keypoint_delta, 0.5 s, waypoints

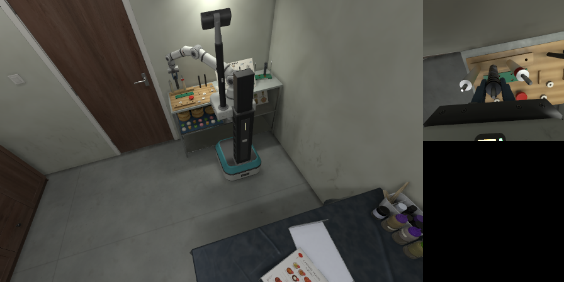R -497 1017 1859, 0 100 0, 99 0 17, 29. Base. Camera 2014, -8 74 67, 99 11 0

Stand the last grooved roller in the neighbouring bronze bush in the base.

R515336501528501505470501495
